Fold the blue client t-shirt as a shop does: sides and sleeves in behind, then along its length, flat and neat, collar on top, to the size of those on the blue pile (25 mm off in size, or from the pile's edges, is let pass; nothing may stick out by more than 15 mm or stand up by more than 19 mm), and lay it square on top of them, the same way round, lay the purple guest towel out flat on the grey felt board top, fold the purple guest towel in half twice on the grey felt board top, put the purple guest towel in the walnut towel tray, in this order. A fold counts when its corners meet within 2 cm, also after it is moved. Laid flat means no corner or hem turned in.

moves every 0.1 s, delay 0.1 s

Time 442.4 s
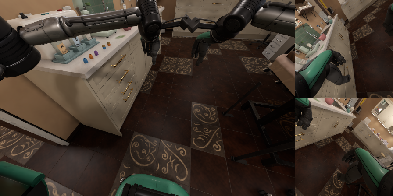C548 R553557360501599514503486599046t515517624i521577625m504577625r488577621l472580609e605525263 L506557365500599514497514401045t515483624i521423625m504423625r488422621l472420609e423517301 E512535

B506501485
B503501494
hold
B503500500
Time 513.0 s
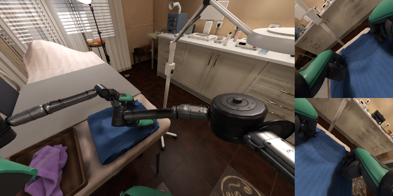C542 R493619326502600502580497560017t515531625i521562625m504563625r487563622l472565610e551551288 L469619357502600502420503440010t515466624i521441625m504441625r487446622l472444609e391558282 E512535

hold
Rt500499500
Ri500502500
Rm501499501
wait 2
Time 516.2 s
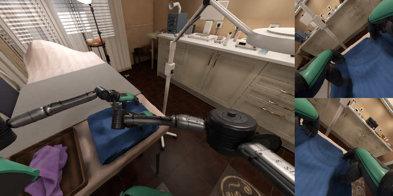C542 R496618328511599509579486559058t515510625i521584626m504584625r487584622l473585609e551561285 L472618360511599508420514441061t515492624i522414625m504418625r488414621l473418609e391559282 E512535

R503500502t500495499i500504499m500504500r500504500l500503500 L502500502t499502501i499499500m500496500r500498501l500494500
Rt500494499i500504500l500502499 L502500502501500499500t499504500i499497500m500496500r500497501l500496499
R503501502t500495499m500503500r500502500l500502499 L502500501
R502501502500500499500t500494500i500503500m500503500r500503500l500504499 L502500501t500506500i500494500m500496500r500497500l500498499
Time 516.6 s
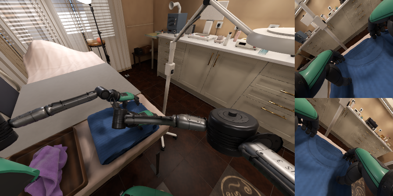C542 R497618329512599509579485559067t515505624i521588625m504587625r487588622l473588609e552561285 L473618360512599509421515441065t515493625i521413625m504413625r488412622l473411609e391559282 E512535

R502500502 L502500502m500498500
R502500502501500499500t500494500i500504500m500504500r500504500l499506498 L502500502t500508500i500493500m500496500r500496500l499493498
R503500502i500502500 L503500502i500494500r500496500
R503500502t500493500i500504500m500504500r500504500l500505498 Lt499508499m500495500r500495500l499493497
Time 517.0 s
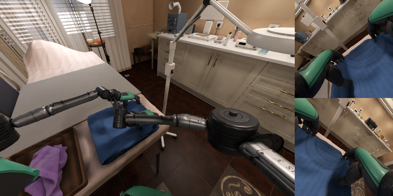C542 R498618330512599510579484559077t515500624i521592625m504591625r487592622l472592608e552561285 L474618361512599509421515441077t515499625i521406626m504409625r488408622l473409609e392559282 E512535

R502500502500500499500l500503499 L502499501501500499500t499508499m500495500r500495500l500494497
R502500501t500494500i500505500m500504500r500504500l500504498 L502499502t500507499
R502500501t501495499i500504500m500504500r500504500e501504499 L502500502t500507499i500498500m500496500r500496500l499494497
R503500502501500499500t501495499i500504500m500505500r500505500l500504498e501505498 L502500502i500497500m500497500
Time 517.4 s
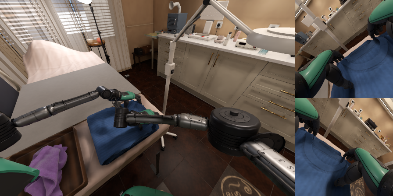C542 R499618330513599510579484559087t515494624i521596625m504596625r487596622l472596606e552561285 L475618361513599510421517441088t515507624i521403626m504403626r488403622l473406607e392560283 E512535

R503500502t500494499i500504500m500505500r500504500l500505498 L502500502t500505499i500497500m500496500r500496500l499494497
R503499502t500495499r500504500 L502499502t500504499i500497500m500497500l499494497
R502500502t500496499i500502500m500503500l500503498 L502500501500500499500t500504499i500497500m500496500r500496499l499494497
R502500502501500499500t500496498i500503499m500503500r500504500l500503498 L502499501t500504499i500497500m500497500r500497499l499494497
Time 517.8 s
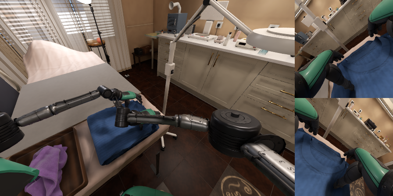C542 R500617331513599510579483559096t515489623i521601625m504601625r487602622l472600604e553562285 L476618362513599510421517441096t515512623i521398625m504399626r488399622l473402606e393560284 E512535

R503500502 L503499502501500499500t500505498i500497499m500495500r500495500l499494497
R503499501t500496498i500504499m500504500r500504500 L503499502l500495497
R502499501 L502499502r500498500
R501500501i500501500 L501500501t499500500
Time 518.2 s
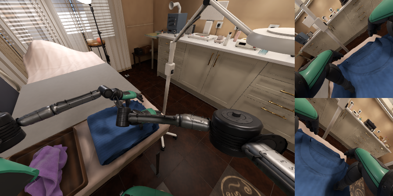C542 R501617332514598511579482559096t515485621i521606624m503605625r487606622l472603603e554561285 L477617363514598511421518441096t515516622i521394624m504394626r488393622l472397603e394561284 E512535

Rt501501500
Rt501503501 Lt500499501
Rt501505502 Lt500498501
Rt501506502
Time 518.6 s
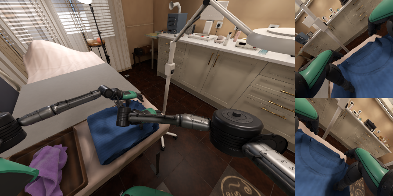C542 R501617332514598511579482559096t515486622i521606624m503606625r487607622l472603603e554561285 L477617363514598511421518441096t515515622i521394624m504394626r488393621l473398603e394561284 E512535

Rt501506502 Lt500498501
Rt501506502
Rt500505501 Lt500498501
Rt500503500
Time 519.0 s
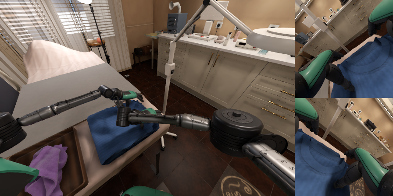C542 R501617332514598511579482559096t516490623i521606624m503606625r487607622l472603603e554561285 L477617363514598511421518441096t515513623i521394624m504394626r488393621l473398603e394561284 E512535

Rt500501500
hold
Rt500501500
Lt499498501
hold
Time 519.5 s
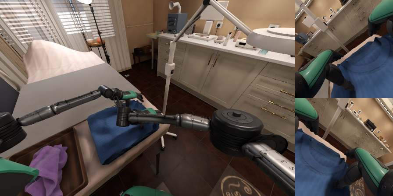C542 R501617332514598511579482559096t515490623i521606624m503606625r487607622l472603603e554561285 L477617363514598511421518441096t515513623i521394624m504394626r488393621l473397603e394561284 E512535

R501498500 L501497500
R501494500 L501493500t500499500
R500487500 L500487500
R500480500e501488505 L500480500t501501500
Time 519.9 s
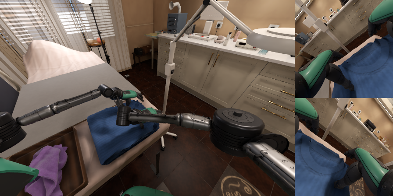C542 R502615332514598511579482559096t515491623i521606624m503606625r487607622l472603603e555561285 L478615363514598511421518441096t514511623i521394624m504394626r488393621l473397603e394560284 E512535

R500477500499498500500t500501501i500498501m501498500r500498500l500498501e504482506 L499477500499499501500t500500501i500502501m500502500r500502500l499500500e497489502
R501479500497495502500t500499501e509483505 L499479500497496503500
R502482500495492504500t499500501i500496501m500496500r500496500l500497502e515485503 L497482500495494505500t500496501i500504501m500504500r500504500l500501501
R503484499494490505500e518483503 L494484499494493506500t500493502i500502501m500502500
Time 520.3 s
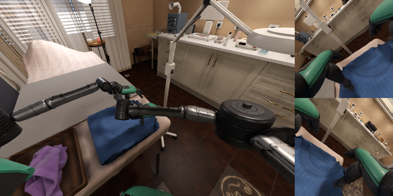C542 R502607332512599509576485563096t515491624i521604625m504605625r487605622l472601604e557555287 L477607363511599509423514438096t515511623i521396625m504395626r488395622l472399604e393557285 E512535

R503484497494490505500t500504501i500496501m500496500r500496500l500500501e519478503 L490483498493493506500t500497501i500502500l500502501
R503483496493489505500t500505501i500498500m500499500r500497500l500499501e521476502 L486483497493493506500t500498500i500502500r500503500
R503482495493489505500t500509502i500496501m500499500r500495500l500497501e520477501 L483481496493493507500t500497501i500502501m500501500r500505500l500503502
R504480494493489505500t500503500i500497500m500496500r500497500 L481480495493493507500t500501500i500501500r500502500l500499500
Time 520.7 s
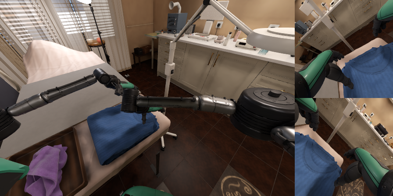C542 R502600330504600501566497575090t515495625i521599626m504601625r487600622l472599605e565547288 L472600362502600500429501430093t515506624i521400625m504397626r488399621l472401605e393553286 E512535

R504478493493490505500t500501499i500497500m500495500r500496500 L479479495493493507500t500498500i500504500m500504500r500505500l500503501
R505478493493490505500t500500499i500498499m500495500r500497500l500498501 L477478494493493506500i500503499m500504499l500503501
R505478493494490505500t500502499i500498499m500495500r500495500l500496502 L476477494494494506500t500498500i500504499m500508500r500505500l500501500
R505478492494490505500t500504500i500497500m500496500 L476478494494494506500t500497499m500505500r500503500l500503502
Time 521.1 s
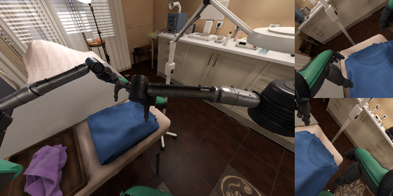C542 R504591327497600492554509584082t515499625i521595626m504596625r487595622l472596606e573541287 L462591359494599489437488423085t515504625i521405627m504401625r488405621l472404606e391549286 E512535

R504479492494491504500t500504500i500495500m500495500r500496500l500497502 L477479495494494506500i500501499m500505500r500504500l500504502
R504482494495492504500t500504500i500497500m500499500 L479481495494495505500t500497500i500502499m500505500
R503485495496494503500t500501500i500499500m500499500r500499500l500498501 L483484496495496504500t500495500i500503499m500505500r500503500l500503501
R502488496497496502500t500502500i500499500m500499500r500499500 L487488497497497503500i500501500m500501500
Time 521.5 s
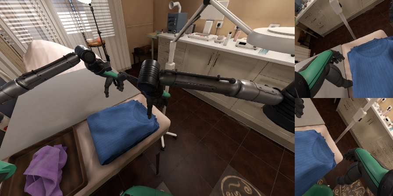C542 R505583324493598484542518589073t515503624i521591625m504591625r487591622l472592608e580539285 L453583356488597481444477420076t515500624i521409625m504409625r488409621l472408608e390545285 E512535

R501492498498497501500t500507500i500496500m500497500 L492493498498498502500t500490501i500503501m500501500
R501497499t500501500i500499500m500499500 L496497499t500499500i500501500
Rm500499500
Ri500501500
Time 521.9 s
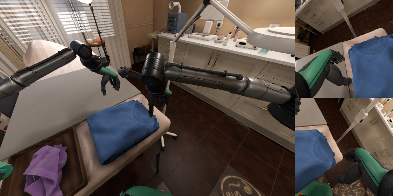C542 R506580323492598481539521590068t515507625i521589625m504589625r487590622l472591608e582538284 L450580356486597478447474419068t515494625i520411625m504410625r488410621l472409608e389544285 E512535

hold
L498500499
L494500496500499500500
L488499493
L481499489500498500500
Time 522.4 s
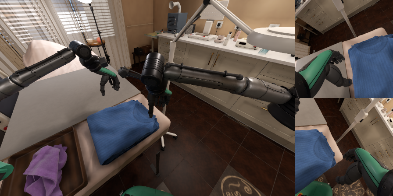C542 R506580323492598481539521590069t515505624i521589625m504589625r487590622l472591608e582538284 L449580355486597478447474419070t515496624i521411625m504410625r488410621l472409608e388544284 E512535

L475499486500498500500
L470500484500497500500
L468500483500497500500
L467500482500497500500
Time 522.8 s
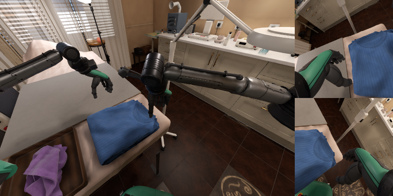C542 R506580323492598481539521590069t515505624i521589625m504589625r487590622l472591608e582538284 L439580350487597478450474418070t515496624i521411625m504410625r488410621l472409608e382541275 E512535

L468499483
L471499485499498500500
L477500488499498500500
L483500491500498500500
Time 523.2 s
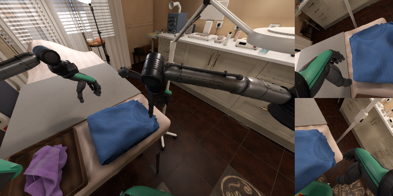C542 R506580323492598481539521590069t515505624i521589625m504589625r487590622l472591608e582538284 L426580343488597478452474416070t515496624i521411625m504410625r488410621l472409608e376535263 E512535

L489500494
hold
hold
hold
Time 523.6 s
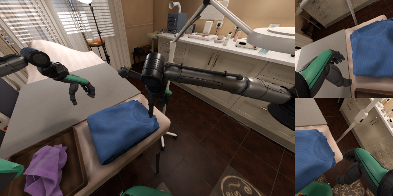C542 R506580323492598481539521590069t515505624i521589625m504589625r487590622l472592608e582538284 L421580340488597478454474415070t515496624i521411625m504410625r488410621l472409608e375533257 E512535

L496499496500499500500
L491499490
L485500483500498500500
L481500478500497500500
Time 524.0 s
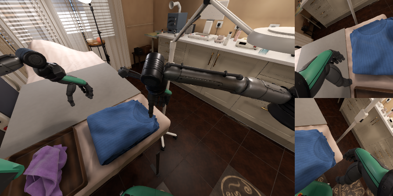C542 R506580323492598481539521590069t515505624i521589625m504589625r487590622l472591608e582538284 L418580338488597477455474415070t515496624i521411625m504410625r488410621l472409608e374532255 E512535

L476499474500497500500e497487466
L473499472500497500500
L474499473500497500500
L478500476499497500500
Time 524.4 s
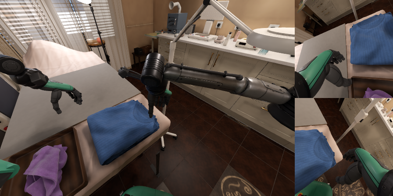C542 R506581323492598481539521590069t515505624i521589625m504589625r487590622l472592608e582538284 L408580327489597477459475412070t515496624i521411625m504410625r488410621l472409608e373526241 E512535

L484500482499497500500
L489499488
L494499493
hold
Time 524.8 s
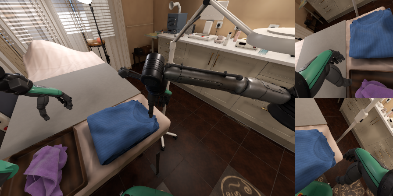C542 R506581323492598481539521590069t515505624i521589625m504589625r487590622l472591608e582538284 L402580320490597476462474411070t515496624i521411625m504410625r488410621l472409608e374522231 E512535

hold
hold
L504503503501501500500r500499500l500499500
L508506505501502499500t500501500i500499500m500499500
